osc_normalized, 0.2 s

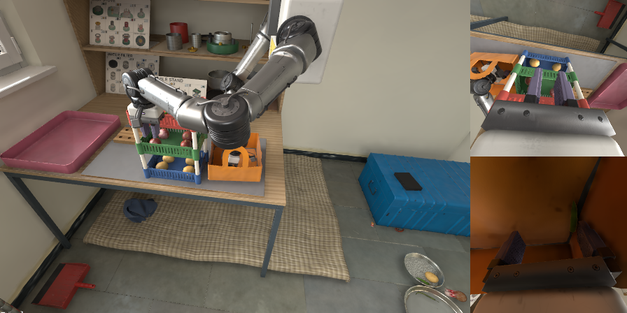R 258 160 46, 25 4 -97, -15 99 0, 92. L 514 345 363, 0 0 -100, 99 -11 0, 24. Base. Camera 230 1005 813, -1 -77 -63, -100 -2 4

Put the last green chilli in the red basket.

[-0.005, 0.022, -0.003, 0.000, 0.000, 0.000, -0.96, 0.000, 0.000, 0.000, 0.000, 0.000, 0.000, 0.49, 0.000, 0.000, 0.000]
